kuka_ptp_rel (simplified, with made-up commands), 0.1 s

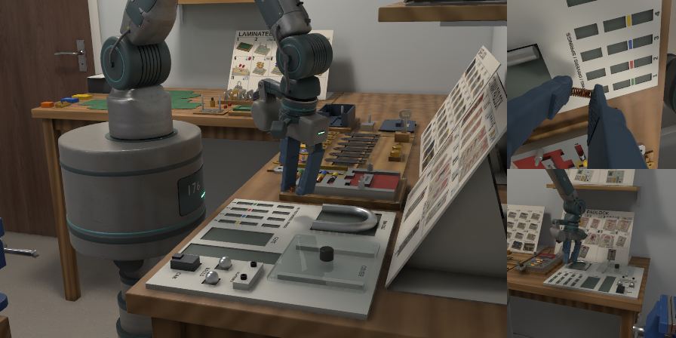R joints 25 33 112 2 45 -87, 457 -189 68, -13 10 -99, -86 49 16, 26. Torso joints 210. Base. Camera 748 -1232 423, -32 90 -29, 95 32 -3

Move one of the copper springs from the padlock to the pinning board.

PTP_REL {A1 1.87, A2 0.22, A3 0.09, A4 -2.11, A5 -0.90, A6 -9.26}
GRIP(20.5)
